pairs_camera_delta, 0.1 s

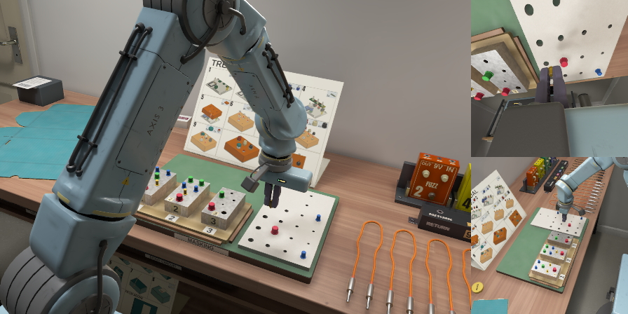R 76 94 864, -6 87 48, 91 25 -32, 5. Base. Camera 1441, 6 -88 -47

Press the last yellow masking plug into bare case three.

position x=-51 y=-7 z=+7 rotation rx=-0.1 ry=-0.1 rz=+0.2 grip=-5
